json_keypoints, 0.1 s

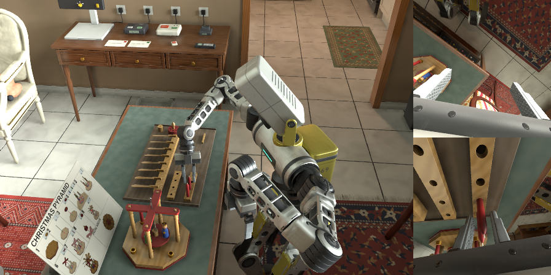R 332 -282 875, 11 49 -87, -98 21 0, 30. L 311 230 1150, 0 0 -100, 0 100 0, 110. Base. Camera 657 1003 2097, -24 -76 -60, -95 32 -2
{"right": {"points": [319.3, -340.7, 978.8, 356.3, -287.2, 874.9, 307.9, -276.6, 874.9]}, "left": {"points": [310.7, 229.6, 1270.1, 310.7, 294.6, 1150.1, 310.7, 164.6, 1150.1]}, "base": [0.0, 0.0, 0.000]}

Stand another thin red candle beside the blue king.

{"right": {"points": [319.6, -338.5, 974.6, 356.5, -285.1, 870.7, 308.1, -274.5, 870.8]}, "left": {"points": [310.6, 229.7, 1269.8, 310.6, 294.6, 1149.8, 310.6, 164.6, 1149.8]}, "base": [-0.2, 0.0, 0.000]}
